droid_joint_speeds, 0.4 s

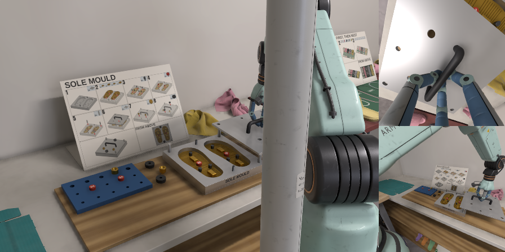R joints 35 43 76 5 54 -38, 481 -351 121, 1 -1 -100, 100 0 1, 0, tips 0 -7 146, 6 4 146, -6 3 147. Torso joints 280. Base. Camera -297 527 657, 73 -53 -44, -58 -82 3

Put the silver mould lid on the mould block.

[-0.33, -0.28, 0.50, -0.03, -0.24, 0.33, 1.00, 0.000, 0.000, 0.000, 0.000, 0.000, 0.000, 0.000, 0.000, 0.000, 0.000, 0.000, 0.000, 0.000]
